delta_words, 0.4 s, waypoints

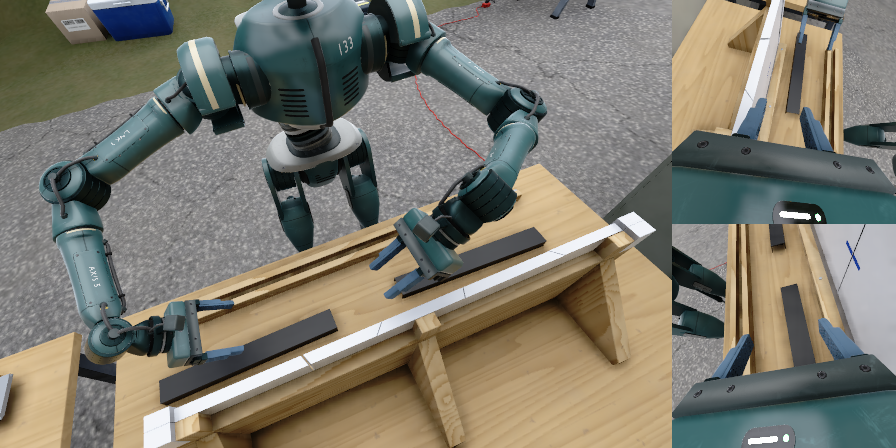R -272 635 195, 70 66 29, 37 1 -93, 92. L 43 499 230, -69 66 -28, -36 2 93, 48. Base. Camera 803, -7 82 57, 100 8 0

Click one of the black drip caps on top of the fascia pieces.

R right 16 down 31 near 13 tipaway 0 L right 64 up 1 away 79 tipaway 0 open 1
